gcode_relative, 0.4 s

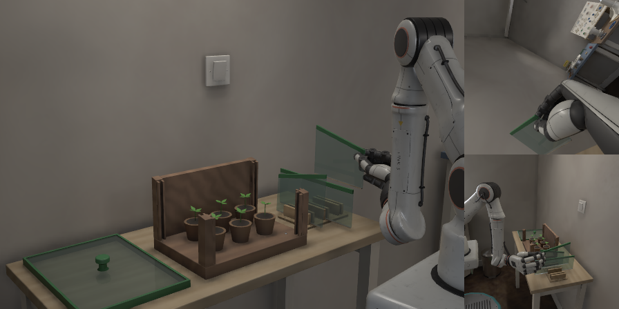R 531 -329 194, 97 -15 21, -18 -98 12, 0, tips 21 56 177, 30 78 178, 6 77 177, -18 75 172, -39 76 155. Base. Camera -300 971 575, 70 -67 -24, -69 -72 0

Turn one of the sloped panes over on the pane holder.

G91 G1 X0.7 Y-0.5 Z-36.6 A1.5 B2.3 C0.1 S0.0
